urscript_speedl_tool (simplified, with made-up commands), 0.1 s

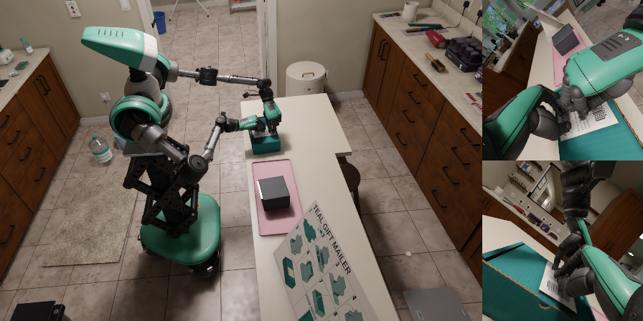R 16 1045 1327, 61 78 13, 76 -63 16, 0, tips 15 44 122, 24 49 125, 5 50 125, -10 42 59, -21 40 53. L 58 1045 1330, 1 100 0, -29 0 96, 16, tips 14 -31 125, 24 -62 125, 6 -62 125, -10 -40 66, -21 -39 59. Base. Camera 2007, -6 68 73, 100 8 0

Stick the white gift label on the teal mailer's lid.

right: speedl(in_tool([0.006, -0.038, -0.015, 0.00, 0.00, 0.00]), a=5)
right: rq_move(255)
right: set_thumb([0.000, 0.000, 0.000])
right: set_index([0.000, 0.000, 0.000])
right: set_middle([0.000, 0.000, 0.000])
right: set_ring([-0.009, 0.005, -0.022])
right: set_little([-0.003, 0.009, -0.010])
left: speedl(in_tool([0.000, 0.000, 0.000, 0.00, 0.00, 0.00]), a=5)
left: rq_move(224)
left: set_thumb([0.000, 0.000, 0.000])
left: set_index([0.000, 0.000, 0.000])
left: set_middle([0.000, 0.000, 0.000])
left: set_ring([0.000, 0.000, 0.000])
left: set_little([0.000, 0.000, 0.000])
set_base([0.000, 0.000, 0.00])
